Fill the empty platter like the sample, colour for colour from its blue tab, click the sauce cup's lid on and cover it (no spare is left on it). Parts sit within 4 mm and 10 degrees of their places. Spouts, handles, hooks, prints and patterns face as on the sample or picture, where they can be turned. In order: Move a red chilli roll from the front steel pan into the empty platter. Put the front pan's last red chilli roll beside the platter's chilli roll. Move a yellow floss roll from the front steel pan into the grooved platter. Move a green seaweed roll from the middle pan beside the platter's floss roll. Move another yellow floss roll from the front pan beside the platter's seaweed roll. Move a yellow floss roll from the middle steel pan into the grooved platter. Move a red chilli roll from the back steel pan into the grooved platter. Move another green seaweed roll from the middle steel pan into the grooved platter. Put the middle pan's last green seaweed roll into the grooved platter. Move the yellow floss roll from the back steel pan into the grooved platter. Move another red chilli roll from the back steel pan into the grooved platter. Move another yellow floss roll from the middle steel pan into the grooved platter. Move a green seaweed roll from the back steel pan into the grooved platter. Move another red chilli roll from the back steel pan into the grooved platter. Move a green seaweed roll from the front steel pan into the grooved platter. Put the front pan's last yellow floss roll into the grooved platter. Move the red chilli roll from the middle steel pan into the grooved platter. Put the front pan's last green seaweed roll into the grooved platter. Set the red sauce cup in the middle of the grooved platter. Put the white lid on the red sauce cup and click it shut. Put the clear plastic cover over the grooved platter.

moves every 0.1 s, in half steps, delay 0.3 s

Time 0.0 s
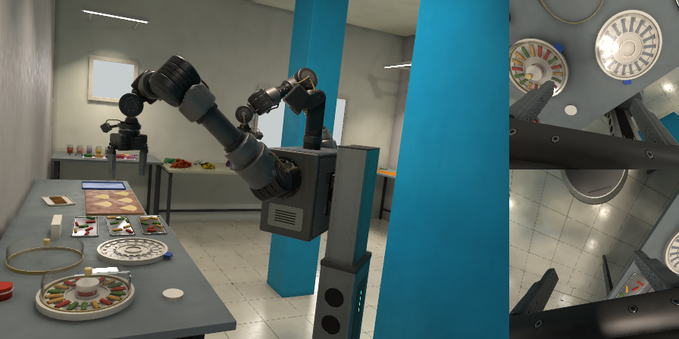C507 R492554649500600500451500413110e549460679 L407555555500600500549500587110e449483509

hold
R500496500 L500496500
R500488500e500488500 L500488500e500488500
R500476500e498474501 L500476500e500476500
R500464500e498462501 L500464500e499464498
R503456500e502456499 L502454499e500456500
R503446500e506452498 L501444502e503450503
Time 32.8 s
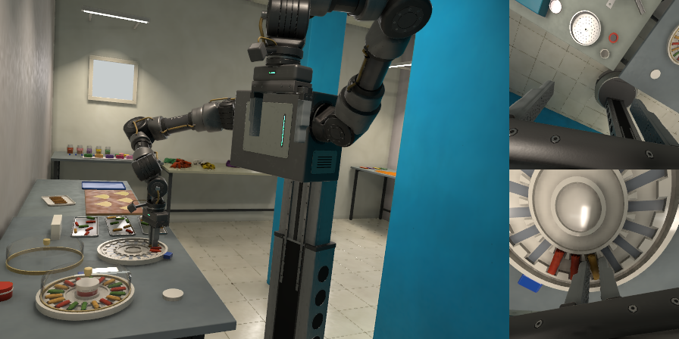C507 R420625599500600500435500576015e390526644 L511510438500600500434500575110e569438461

R468462537500496500500
R449472561500492500500
R433486579499490498505
R426498587499492498500
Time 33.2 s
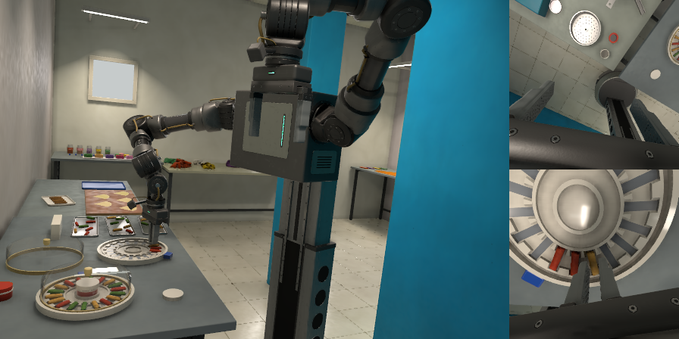C507 R419621600500600500434500576015e390524646 L511511438500600500434500575110e569438462

R425500588500492500500
R424500587500490500500e532468580
R424498584500490500500e532470570
R425498585500490500500e531476560
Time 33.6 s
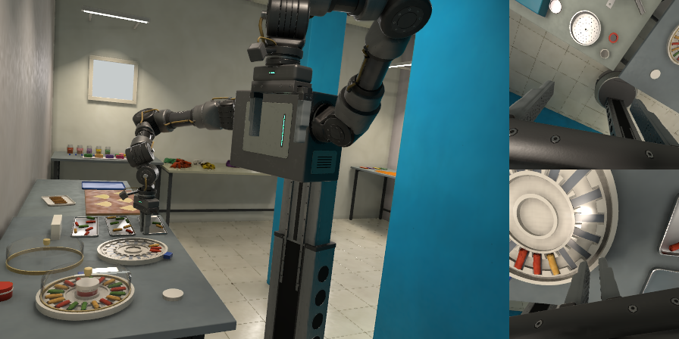C507 R407617615500600499430501572015e394516667 L511510438500600500434500575110e569438461

R425500588501490502500e529480551
R424502587501490502500
R425502585500492500500
R425502585500492500500
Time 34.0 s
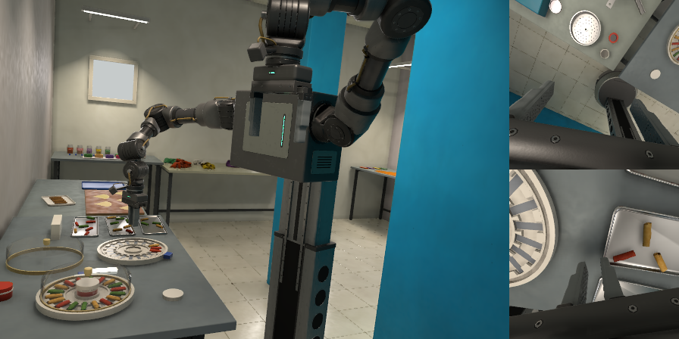C507 R391617633501600500425501567020e400511682 L511510438500600500434500575110e569438462

R428504583501490502500
R437510571500490503500
R448514559498490501500
R463516543500492500500
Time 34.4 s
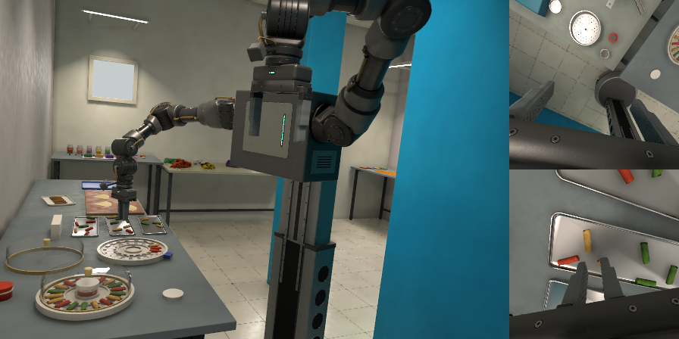C507 R375617652501600500421501562020e405508688 L511510438500600500434500575110e569438461

R475514526501494502500
R487508513501496502500
hold
hold
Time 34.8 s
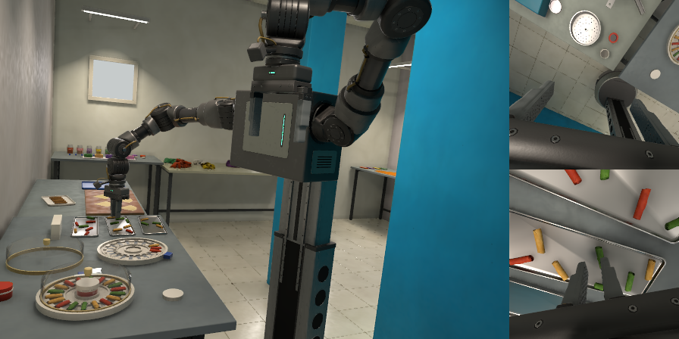C507 R363620664501600499417501556020e404510687 L511510438500600500434500575110e569438461

hold
R503512497500504500500
R505526496500506500500
R506532498
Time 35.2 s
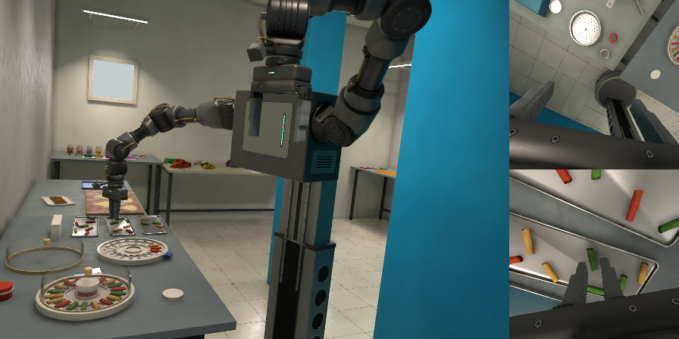C507 R362621666500600500416500555020e404510686 L511510438500600500434500575110e569438461

R503528500500502500500
R500518500
R500506500
hold
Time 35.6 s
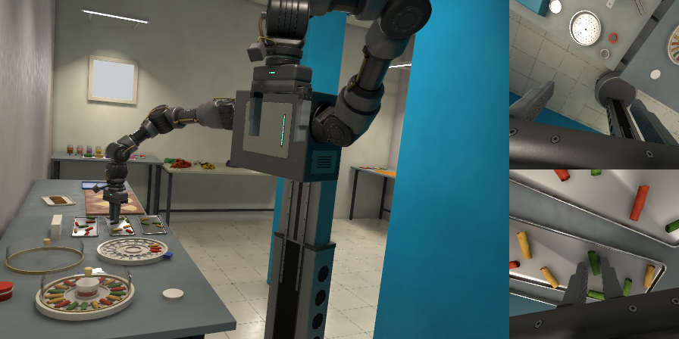C507 R362625666500600500418500557020e403512685 L511510438500600500434500575110e569438461

R500498500500500500490
hold
hold
hold
